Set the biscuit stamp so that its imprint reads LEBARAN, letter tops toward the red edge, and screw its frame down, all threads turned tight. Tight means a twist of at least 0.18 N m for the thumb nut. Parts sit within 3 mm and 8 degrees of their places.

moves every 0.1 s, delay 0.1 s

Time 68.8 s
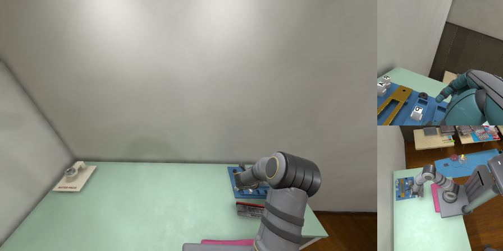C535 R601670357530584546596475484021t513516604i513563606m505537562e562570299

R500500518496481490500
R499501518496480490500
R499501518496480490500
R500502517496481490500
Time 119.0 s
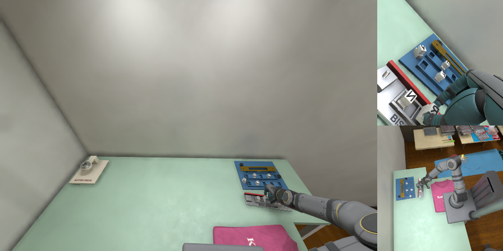C535 R604678344502600501510499599005t514525604i514548606m505537553e592570269

R500506501
R500505500
R500504501
R500503500
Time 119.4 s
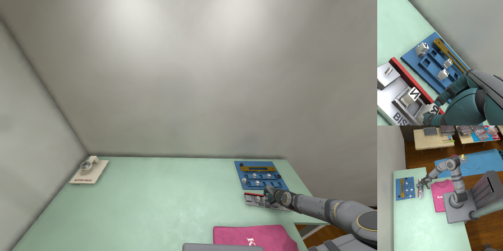C535 R604680344502600501510499599005t514525604i514548606m505537553e592571271

R500503501
R500503500
hold
hold
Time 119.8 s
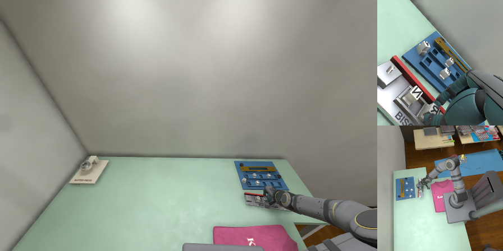C535 R604681344503600501510499599005t514525604i514548606m505537553e592572271

hold
Rt500507498i500494498
Rt500501500i500499500
Rt500499500i500501500
Rt500498500i500501500
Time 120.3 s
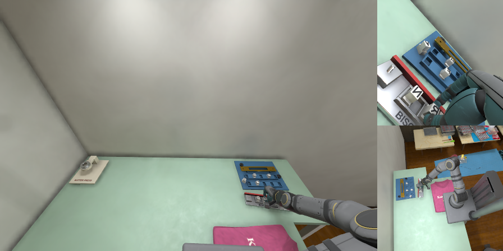C535 R604681344503600501510499599006t514524605i514549606m505537553e592572271

Rt500498500i500502500
Rt500498500i500502500
Rt500493500i500510500m500500502
Rt499491500i499512499m500498504
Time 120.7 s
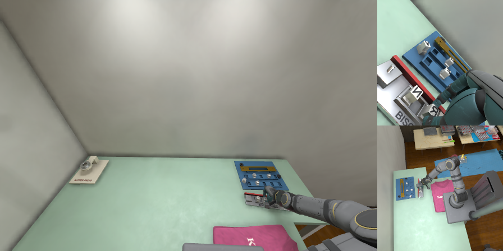C535 R604681344503600501510499599011t514521605i514553606m505537553e592572271

Rt499494500m500499506
Rt499498500m500500505
Rm500501505
hold
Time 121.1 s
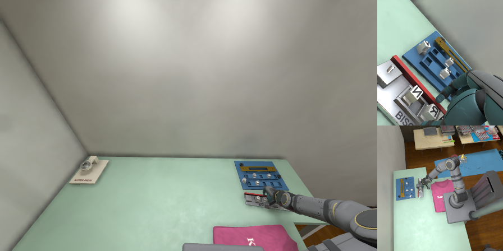C535 R604681344503600501510499599021t513516605i513563605m505537560e592572271

hold
Rm500500501
R500496501500501500500
R500489501501502499500
R499484501503505498500
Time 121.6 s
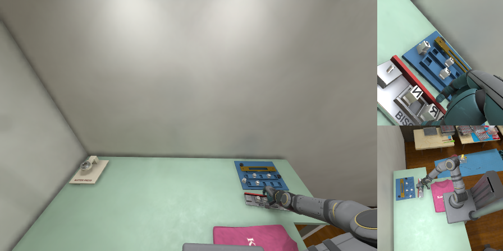C535 R604681344503600501511499599021t513516605i513563605m505537562e591571271

R497485501506511496500
R496489503509516495500
R495491505511518495500
R495493507512518495500
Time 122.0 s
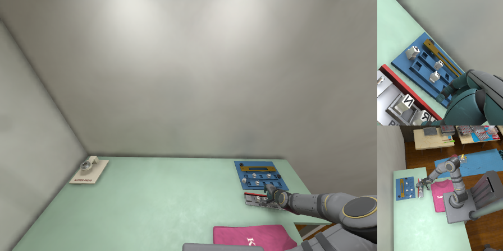C535 R603675345508599509525489596021t513516605i513563605m505537562e582564278

R495495507512518496500
R494497508513518496500e496503515
R493498509513518497500
R492498510513517498500
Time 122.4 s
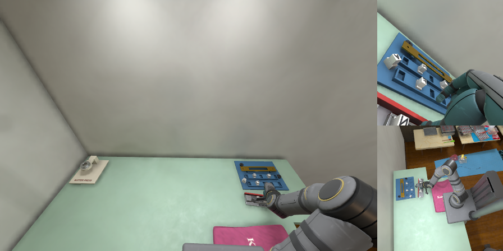C535 R602673348516596522546472584021t513516605i513563605m505537562e579564284

R492499511514517500500
R491499511514517501500
R491500512514516502500
R491500513514516503500
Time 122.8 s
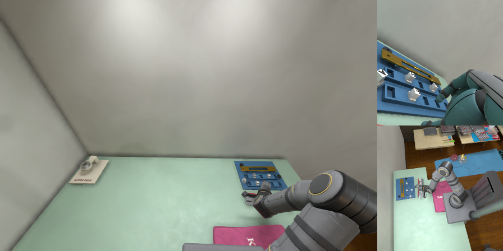C535 R599673352523591535563459566021t513516605i513563605m505537562e581569290

R491501513513517505500
R491500514512517507500
R491500514510517508500e504514512
R491500515509517509500
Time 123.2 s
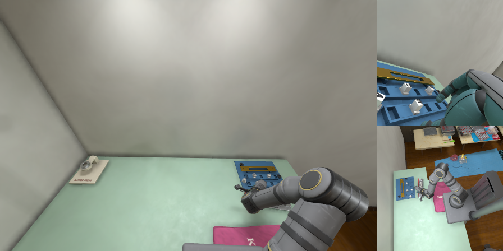C535 R595673357525586544578455543021t513516605i513563605m505537562e582574296

R491500515509518510500
R491500515508518512500
R491500514506517512500
R492500514503517513500
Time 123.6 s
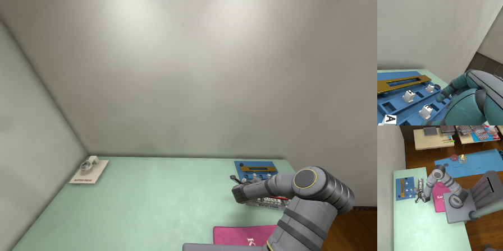C535 R592673363523585548591464519021t513516605i513563605m505537562e582578299

R493500513500517513500
R493500513497517514500
R494500511495516514500e502507504
R495501511493516513500
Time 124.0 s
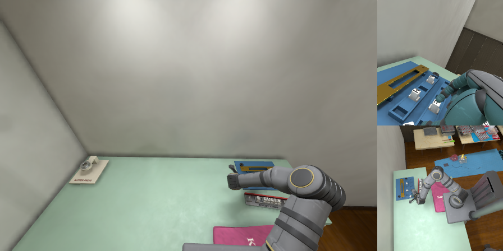C535 R589673367519589542598480498021t513516605i513563605m505537562e582580301

R496501509492516512500
R496502509492516512500
R497502508491517511500
R497503507491517510500
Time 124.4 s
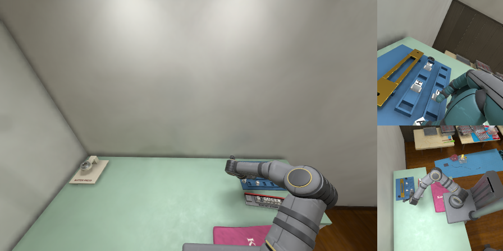C535 R587674370513594531598493481021t513516605i513563605m505537562e582583304

R498504505490517509500
R499505504490518508500
R501505503490518508500
R501505502490518507500
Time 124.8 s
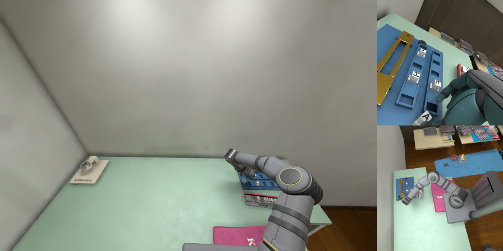C535 R586676372506598517591501459021t513516605i513563605m505537562e581590309

R501504501489518506500
R501503501490516504500
R500502501
R500501500498503501500
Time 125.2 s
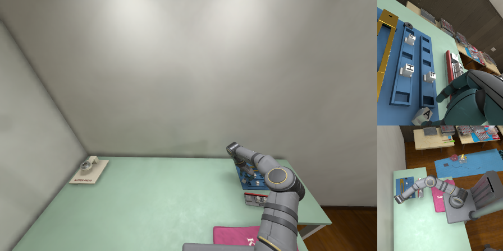C535 R586677372501600502579501439021t513516605i513563605m505537562e577599314

hold
hold
R501505500t500502500i500499500
R501510500t500505500i500496500
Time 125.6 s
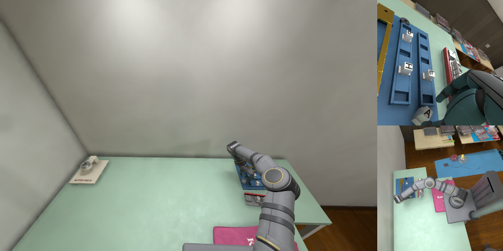C535 R586678372500600500577500437021t513516605i513563605m505537562e576600315

R501512499t500505500
R501510500t500505500i500496500
R500506500t500504500i500496500
R500503500t500504500
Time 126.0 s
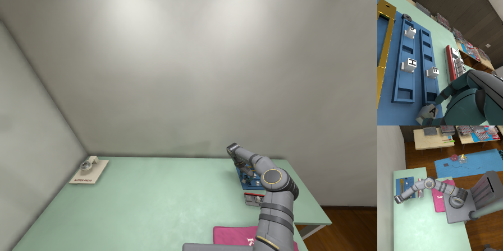C535 R586682372500600500577500437014t513521605i513559605m505537562e576603316

Rt500504500i500496500
Rt500504500i500496500
Rt500504500i500496500
R500497500t499504500i500496500
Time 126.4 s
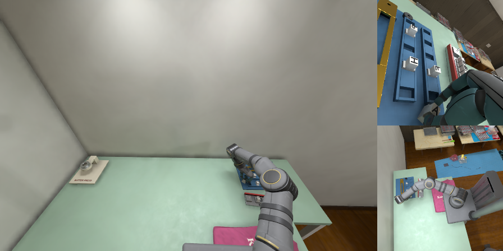C535 R586682372500600500577500437007t513526605i513554605m505537562e576603316

R500488500t499505500i500496500
R500479500501499500500t500501500i500499500
R500478499504494498500t501505498i501496498m500500499
R500483498507488496500t501509497i501491497m500500497e511478486
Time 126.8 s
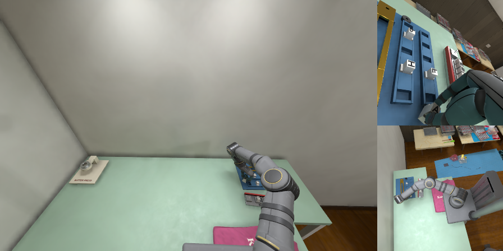C535 R586677372500600501578501438004t513528605i513553606m505537562e577598314

R500488497509484495500t501511496i501490497
R501490496510483494500t501510497m500500497
R502491494510483494500i502490497m500500497
R502492492510483493500
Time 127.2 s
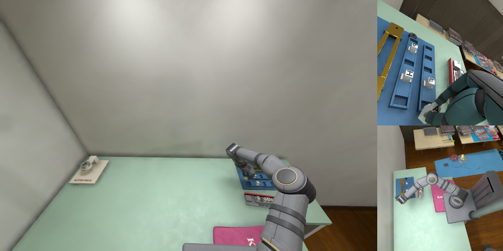C535 R586673371505599512588501452003t513529604i513552605m505537559e580591309

R502494491509483492500m500500497
R503495490509483491500
R504496490509483490500
R504496488508483489500m500500498
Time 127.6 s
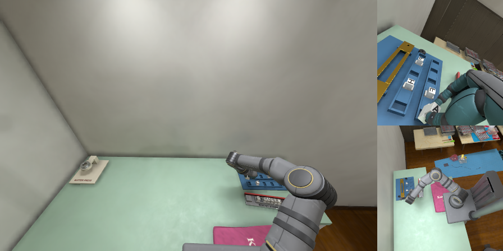C535 R587671369510596526596497473003t513529604i514552605m505537556e582582303

R504497488508483488500
R504498488507484488500
R505499488506484488500i501490497m500501498e501493492
R505499488504484487500
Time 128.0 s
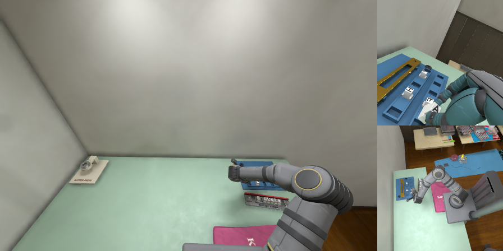C535 R589669364518590541598482496003t513529604i514552605m505537554e582575297

R505499488501483487500
R505499488498482488500
R506499488495482490500
R507499488493483490500
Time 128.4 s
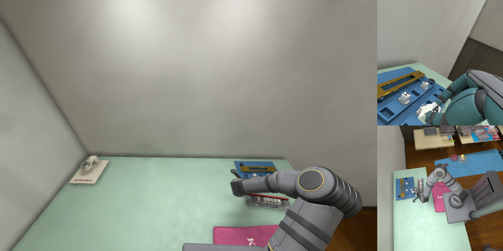C535 R591669360522586546593467518003t513529604i513552605m505538552e581573294

R507500488492483491500
R506500488491482491500
R506499488491482492500
R506500488491482493500e500490484
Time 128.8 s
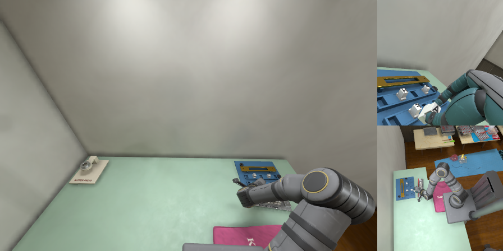C535 R594669355522588542581459542003t513529604i513552605m505538552e580569290

R506500489490482494500
R506500490489482495500
R506500491488482497500
R505500492487483499500
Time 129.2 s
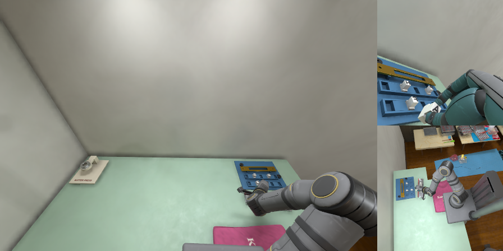C535 R596669351520591535565461565003t513529604i513552605m505538552e579564284

R505500493487483500500
R504500494487483501500
R504500495487483502500
R505500495487483503500
